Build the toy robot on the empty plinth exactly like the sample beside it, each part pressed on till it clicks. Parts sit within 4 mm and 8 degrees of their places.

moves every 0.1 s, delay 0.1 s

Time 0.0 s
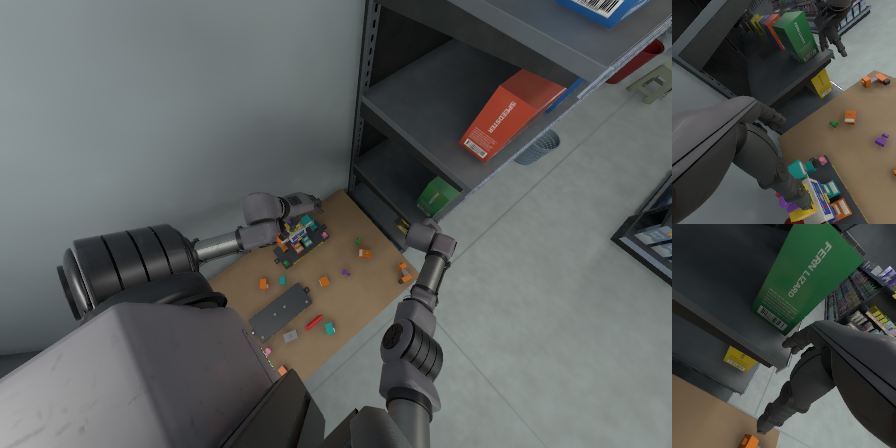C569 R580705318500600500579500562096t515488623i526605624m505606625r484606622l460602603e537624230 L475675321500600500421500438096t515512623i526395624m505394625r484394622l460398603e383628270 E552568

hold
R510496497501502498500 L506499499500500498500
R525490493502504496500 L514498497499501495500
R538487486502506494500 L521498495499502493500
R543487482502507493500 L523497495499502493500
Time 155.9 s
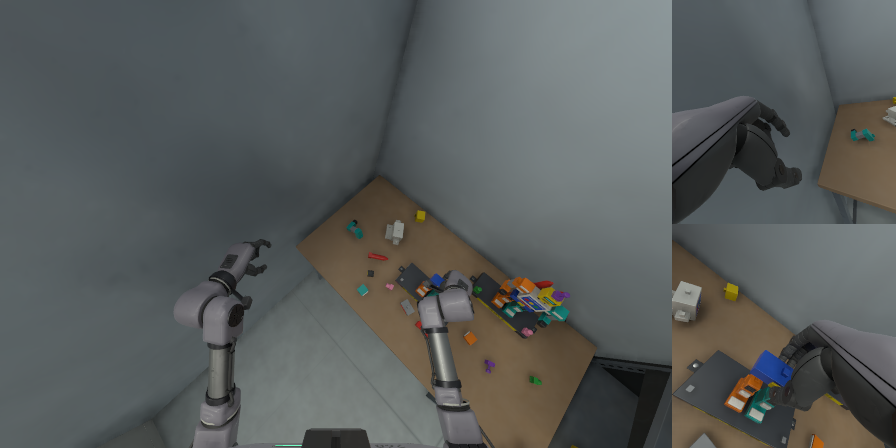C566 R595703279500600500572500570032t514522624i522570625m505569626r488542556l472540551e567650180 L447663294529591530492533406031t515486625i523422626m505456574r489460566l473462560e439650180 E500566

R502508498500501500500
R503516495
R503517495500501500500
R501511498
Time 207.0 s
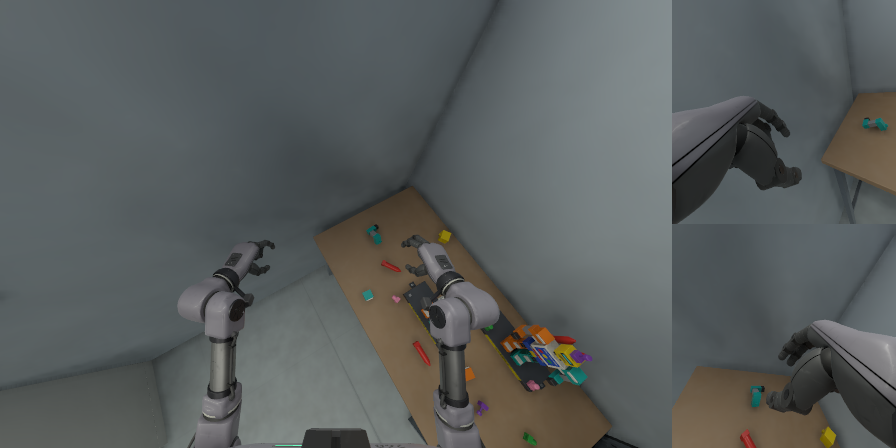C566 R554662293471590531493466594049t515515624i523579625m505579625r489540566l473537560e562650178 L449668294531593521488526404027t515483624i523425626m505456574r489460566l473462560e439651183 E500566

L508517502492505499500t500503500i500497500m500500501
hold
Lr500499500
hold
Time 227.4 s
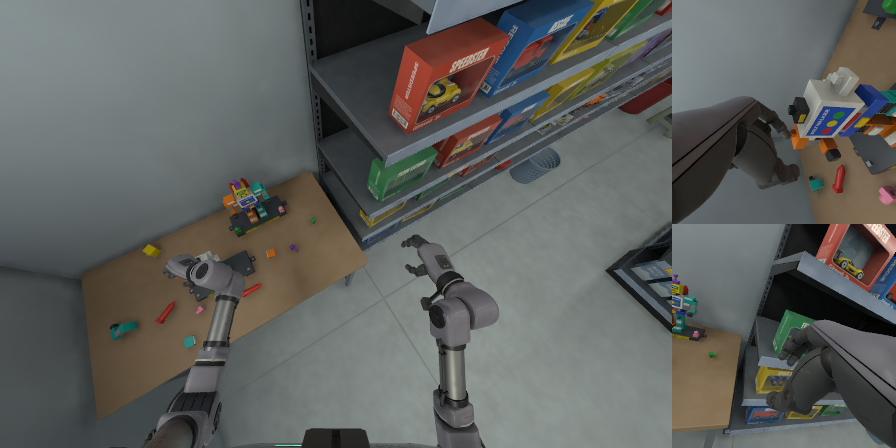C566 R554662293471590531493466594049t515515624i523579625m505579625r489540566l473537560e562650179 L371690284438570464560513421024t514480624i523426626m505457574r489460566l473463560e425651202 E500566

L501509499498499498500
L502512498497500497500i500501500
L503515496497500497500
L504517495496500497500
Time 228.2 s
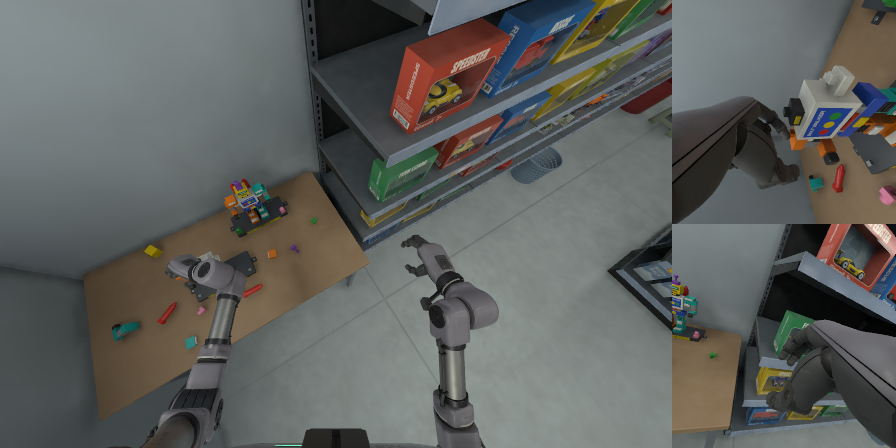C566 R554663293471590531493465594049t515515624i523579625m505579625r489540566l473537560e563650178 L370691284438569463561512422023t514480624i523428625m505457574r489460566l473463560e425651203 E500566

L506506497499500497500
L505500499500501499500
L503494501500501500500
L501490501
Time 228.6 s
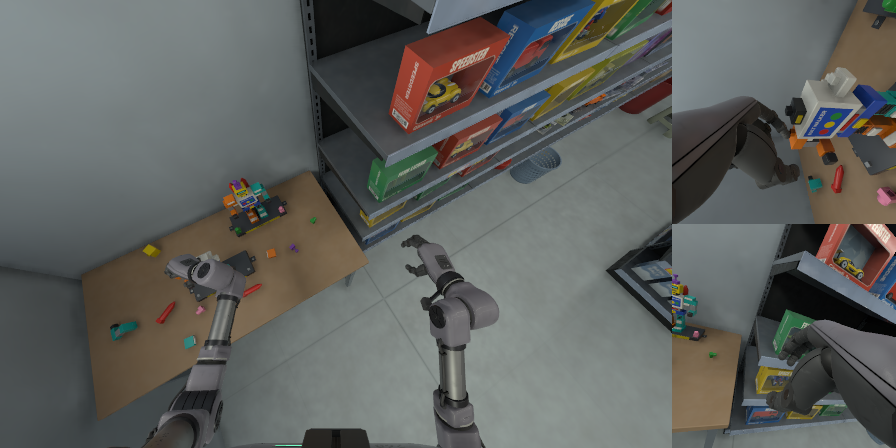C566 R554662293471590531493466594049t515515624i523579625m505579625r489540566l473537560e562650179 L371690284438570464561514422024t514480624i523426626m505457574r489460566l473463560e425651202 E500566

L500488501
Li500501500
L500498500500500500500
hold
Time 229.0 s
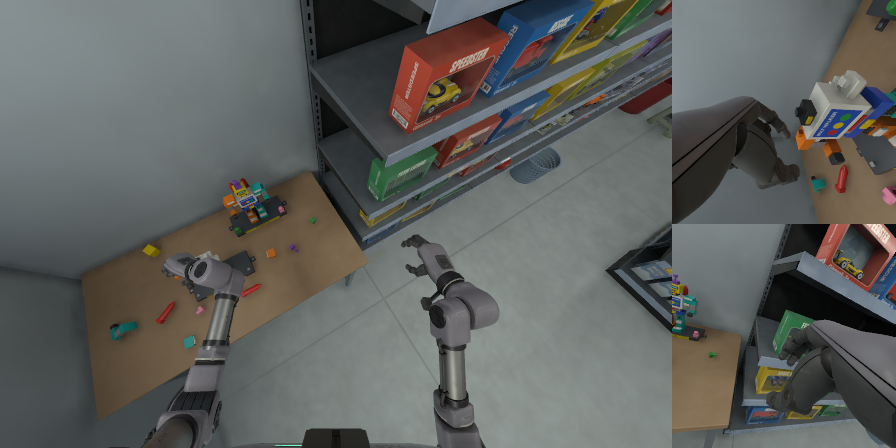C566 R554662293471590531493466594049t515515624i523579625m505579625r489540566l473537560e562650179 L371687284438570464561513422024t514480624i523426626m505457574r489460566l473463560e424651202 E500566

hold
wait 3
L517489496502502494500
L533481492504505488500
L543494488504506485500
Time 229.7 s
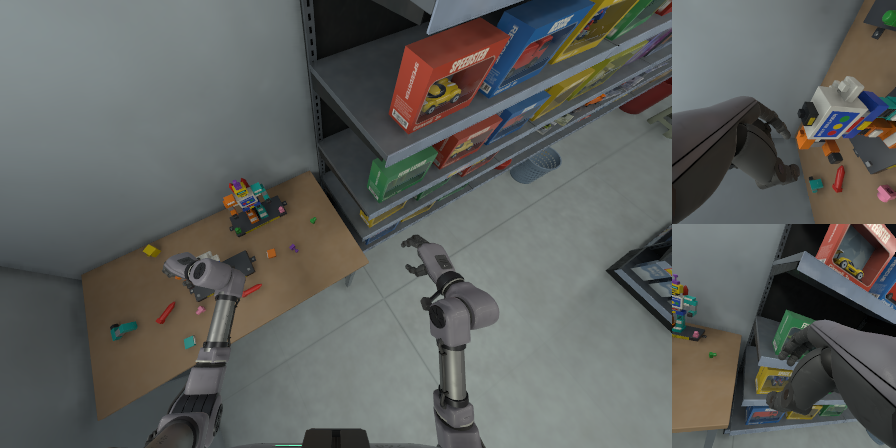C566 R554662293471590531493466594049t515515624i523579625m505579625r489540566l473537560e562650179 L378683283443576468559511420024t514480624i523427626m505457574r489460566l473463560e427651198 E500566

L542515489504506485500
L538533490504506485500
L532542492504505487500
L527547493503504489500
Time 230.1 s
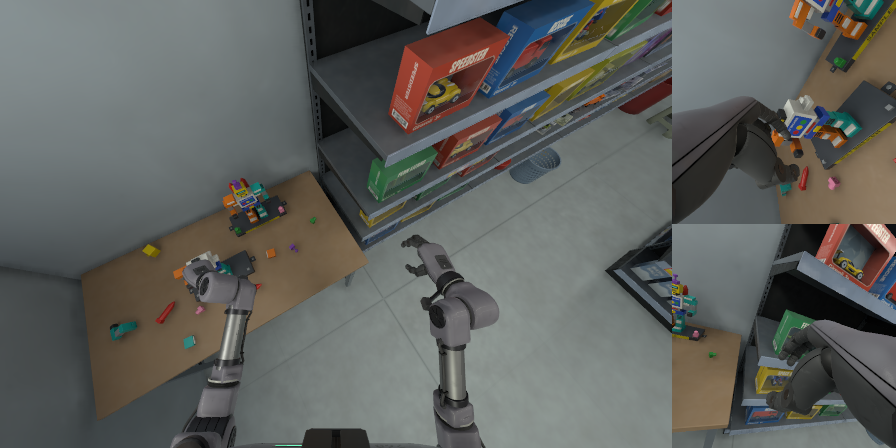C566 R554662293471590531493466594049t515515624i523579625m505579625r489540566l473537560e562650179 L394695279457587477554504416024t514480624i523427626m505457574r489460566l473463560e436652189 E500566

L523545494502503492500
L514530496502502495500
hold
L499501501
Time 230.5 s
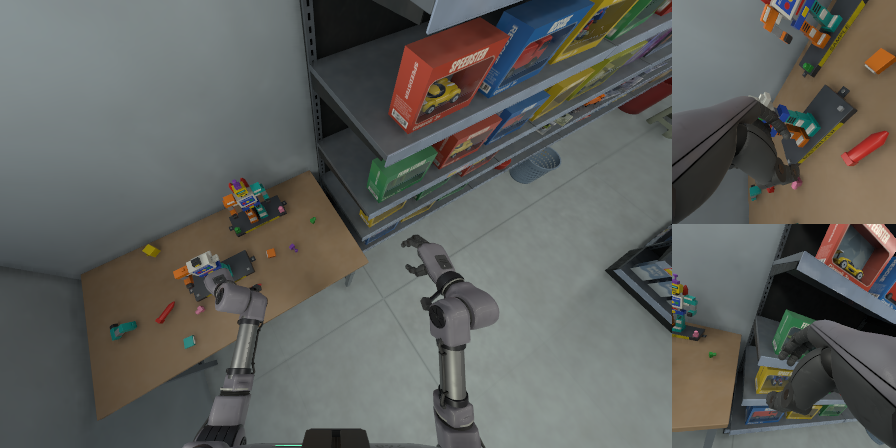C566 R554662293471590531493466594049t515515624i523579625m505579625r489540566l473537560e562650179 L401707278463591480551502414024t514480624i523427626m505457574r489460566l473463560e440652187 E500566

hold
L500500500
hold
Lt500504501i500495501m500500504
Lt500513502i501485502m500495523
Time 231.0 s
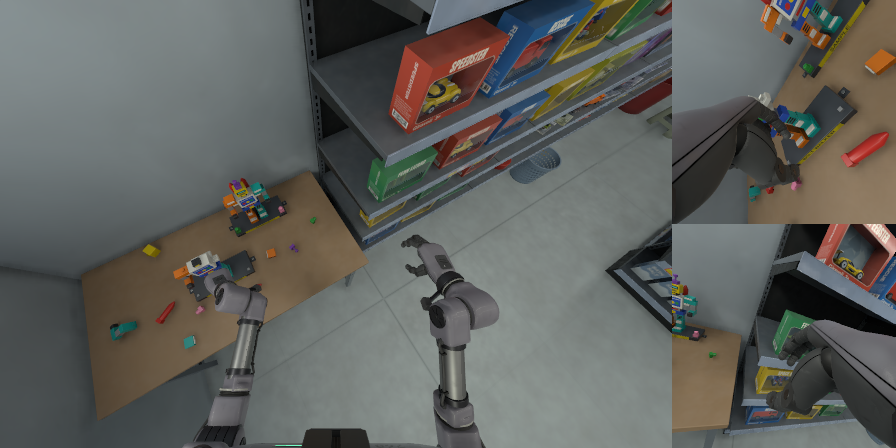C566 R554662293471590531493466594049t515515624i523579625m505579625r489540566l473537560e562650179 L401707278463591480551502414024t514481624i523426626m505457574r489460566l473463560e440652187 E500566

Lt500523501i502476500m500476542
Lt501526498i502477498m500445543
Lt501518497i502483497m500445526
Lm500465507
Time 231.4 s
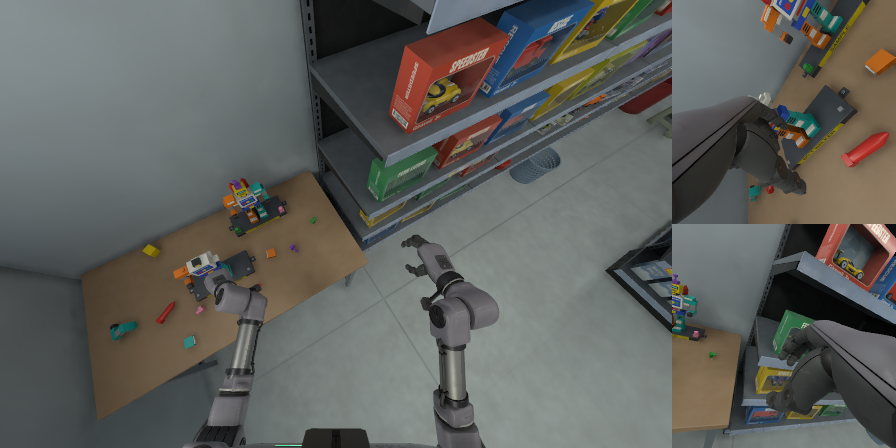C566 R554662293471590531493466594049t515515624i523579625m505579625r489540566l473537560e562650179 L401707278463591480551502414070t514503625i525403627m505432618r489460566l473463560e440652187 E500566

Lm500485500
hold
L501503500500500499500t500499501i500502501m500502500
L507521498500501497500t500496501i499505501m500508500
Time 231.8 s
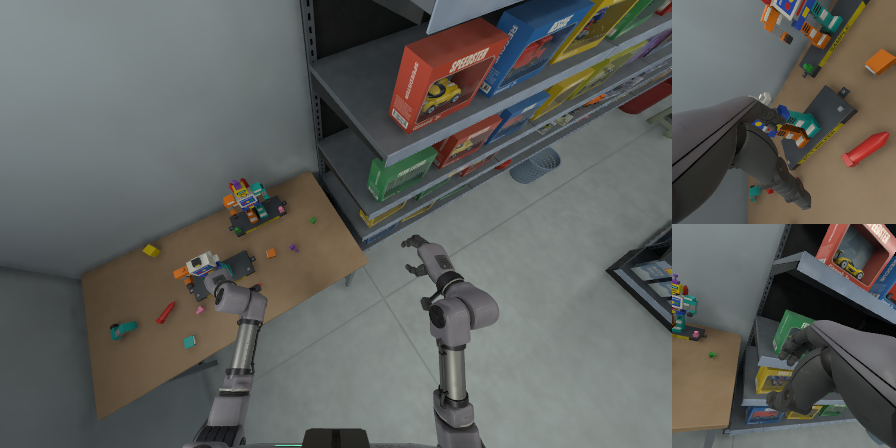C566 R554662293471590531493466594049t515515624i523579625m505579625r489540566l473537560e562650179 L401707278464591480551502414096t515512623i526396625m505395626r489460566l473463560e440652187 E500566

L513539497501502495500t500492501i499508500m500511500
L515547496502502495500t500490501i499509500m500511500
L511545497502502496500t500489501i499510500m500511500
L506533498i499510500m500511500
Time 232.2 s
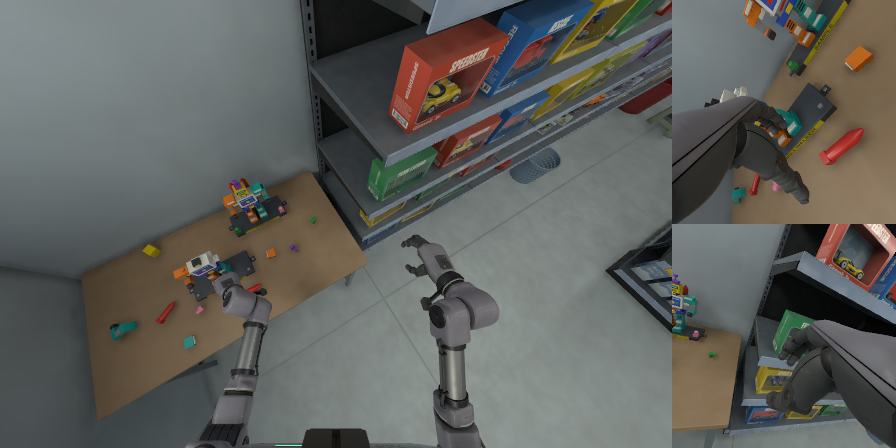C566 R554662293471590531493466594049t515515624i523579625m505579625r489540566l473537560e562650179 L405720277468593482550500413083t515504625i525405626m505406625r489460566l473463560e442652187 E500566

L502521500t500495499i499510500m500511500
L501510501500500499500t500493499i499510500m500511500
L500504500500500499500t500491500i499510500m500505500
Lt500490500i500504500m500505500
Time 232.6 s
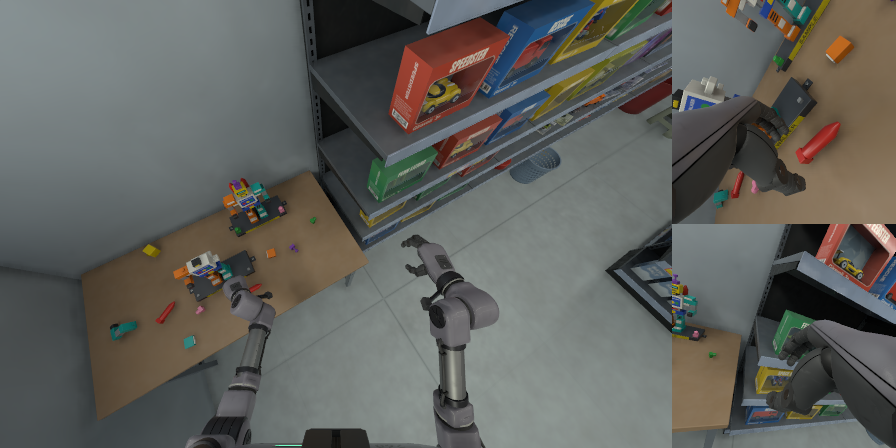C566 R554662293471590531493465594049t515515624i523579625m505579625r489540566l473537560e562650179 L407730277470594483549499413057t515493625i524420626m505422626r489460566l473463560e442652190 E500566

Lt500490500i500504500m500504500
Lt500496499i500505499m500504499
Lt501478495i499516497m500513496r500500498l500499498
Lt500499500i500501500m500501500r500500501l500499500
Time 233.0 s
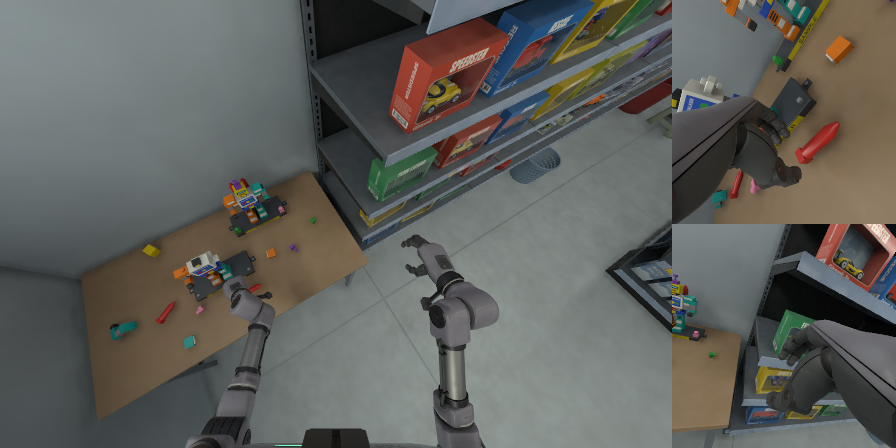C566 R554662293471590531493466594049t515515624i523579625m505579625r489540566l473537560e562650179 L406731277470594483549500413042t515483624i523425626m505426625r489460566l473463560e442652190 E500566

Lt500501501i500498501m500498501r500500501
Lt499507502i501493501m500494502r500500501l500501501
hold
L501502501i500499500
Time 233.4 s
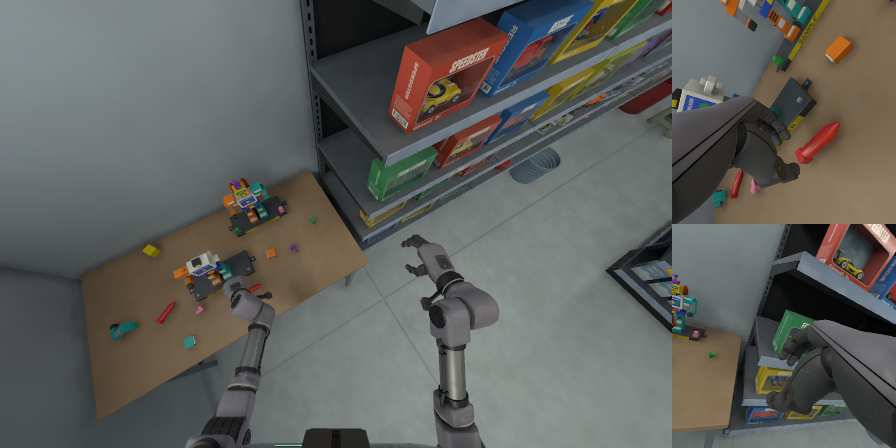C566 R554662293471590531493466594049t515515624i523579625m505579625r489540566l473537560e562650179 L406730277470594483549500413037t515479624i523427625m505427625r489460566l473462560e442652190 E500566

L505512503
L509523505t500497500i500501500m500502500
L508525505501499500500t500494500i500505500m500505500
L504521503t500494500m500505500
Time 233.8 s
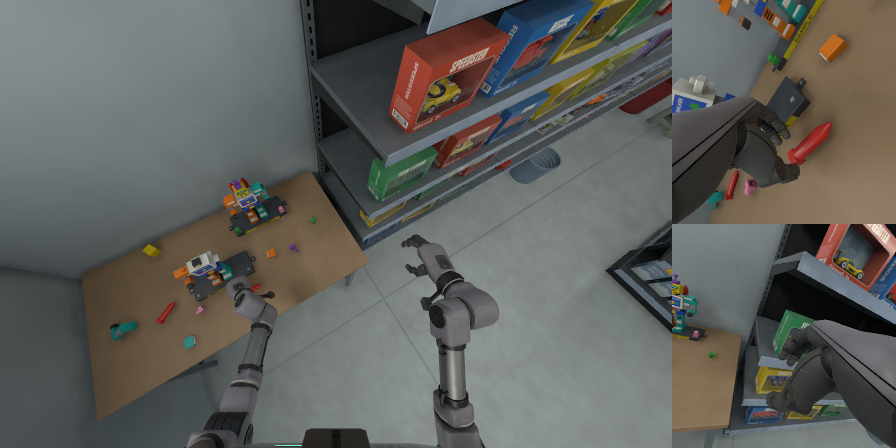C566 R554662293471590531493466594049t515515624i523579625m505579625r489540566l473537560e562650179 L409737278470594483549499413036t515478625i523427625m505428625r489460566l473463560e443653195 E500566

L501512501t500495500i500505500m500505500
Lt500495500i500505500m500505500
Lt500495500i500505500m500505500
Lt500495500i500505500m500505500
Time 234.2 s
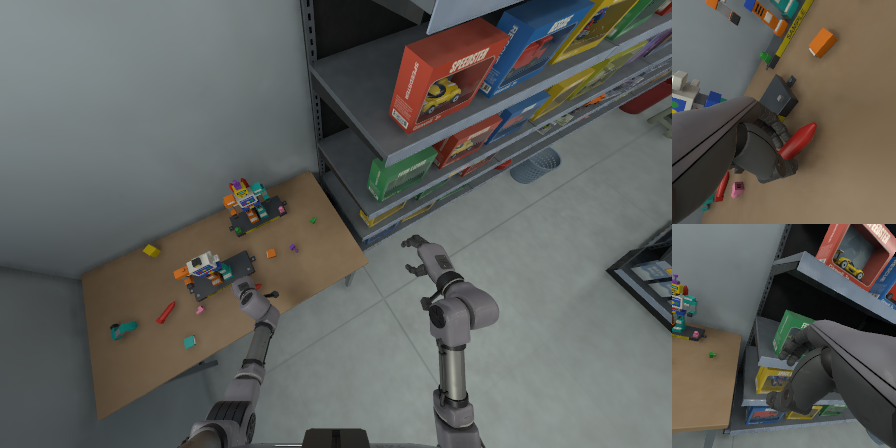C566 R554662293471590531493465594049t515515624i523579625m505579625r489540566l473537560e562650178 L409741279470594483550501413022t515471625i522433626m505435625r489460566l473463560e443653196 E500566

Lt500495500i499506500m500505500
Lt500501500i499506500m500500499
Lt501494498i500503499m500503498r500500499
L500500498t501487496i500504498m500505498r500500497l500500498
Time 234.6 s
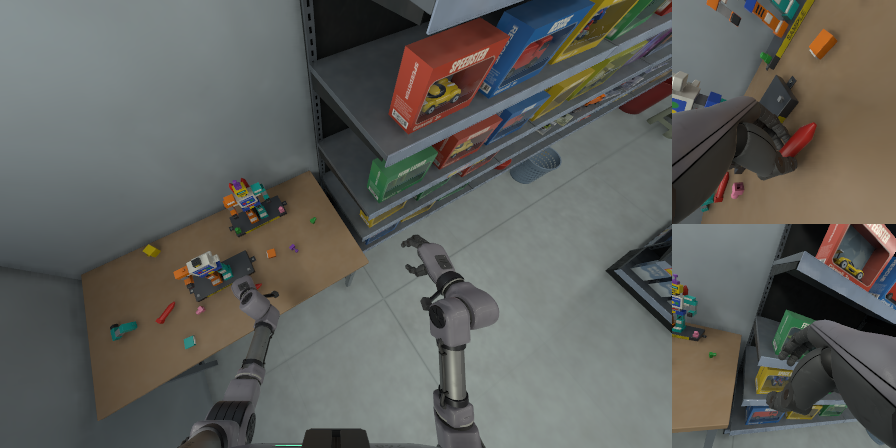C566 R554662293471590531493465594049t515515624i523579625m505579625r489540566l473537560e562650178 L409741279470594484549501413019t515471625i522437626m505437625r489460566l473463560e443653196 E500566

L501490498499500499500t502482495i500505498m500507498
L503478500499501498500i499507498r500500497l500500497
L510465504500505493500t501490497i500505498m500505498r500500497
L517459506501510487500r500500497l500500498
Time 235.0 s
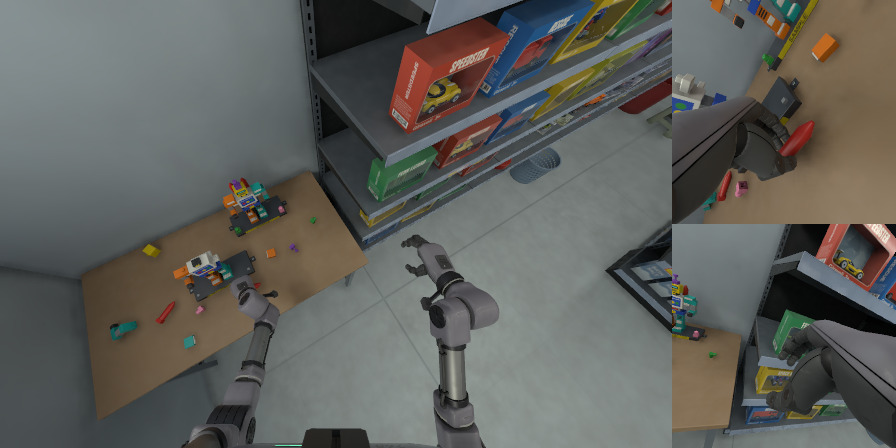C566 R554662293471590531493466594049t515515624i523579625m505579625r489540566l473537560e562650179 L410736278471594483549499413016t515468624i522436626m505437625r489460563l473463557e444653194 E500566

L524457508501513482500t501490497i500506498m500506498r500500497l500500498
L527458509501515480500t501488496r500499497l500500498
L529458511501515479500t501486496i499507498m500507497l500500498
L530457511501516478500r500499498l500499498
